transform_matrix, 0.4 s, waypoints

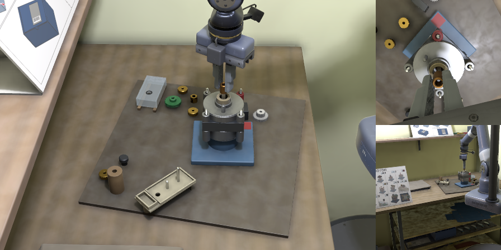R 444 -194 184, 0 0 -100, -62 78 0, 15. Camera 823 742 942, -23 -72 -65, -95 32 -2
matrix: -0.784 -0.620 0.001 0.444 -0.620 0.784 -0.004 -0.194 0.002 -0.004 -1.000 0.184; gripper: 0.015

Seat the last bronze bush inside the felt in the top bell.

matrix: -0.779 -0.627 -0.002 0.444 -0.627 0.779 -0.003 -0.193 0.004 -0.001 -1.000 0.174; gripper: 0.000
